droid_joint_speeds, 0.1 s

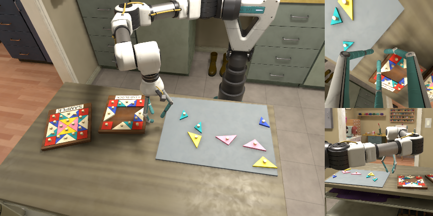R joints 104 58 -93 84 -87 95 -78, 583 -336 68, 0 -1 -100, 24 -97 1, 37, tips 0 -25 199, 22 13 199, -21 13 199. Torso joints 288. Base. Camera 1143 -126 758, -65 -21 -73, -23 97 -7

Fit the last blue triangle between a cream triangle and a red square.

[-0.05, -0.27, 0.07, 0.29, 0.03, -0.02, 0.57, 0.79, 0.000, 0.000, 0.000, 0.000, 0.000, 0.000, 0.000, 0.000, 0.000, 0.000, 0.000, 0.000, 0.00]
